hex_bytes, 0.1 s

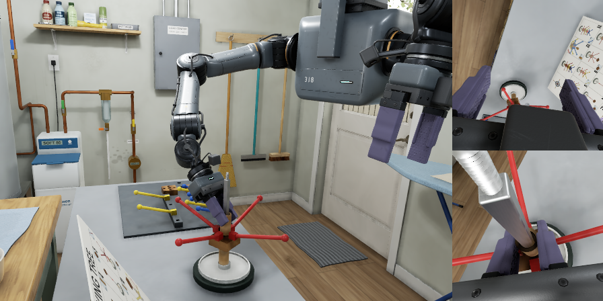R 17 383 808, 55 69 -48, -66 0 -76, 26. L 262 117 486, -16 99 -1, -84 -14 -53, 94. Base. Camera 550, 1 24 97, 100 -4 0

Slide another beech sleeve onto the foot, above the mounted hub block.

7E07FF81C8078058018A4800800800800800800000800800800
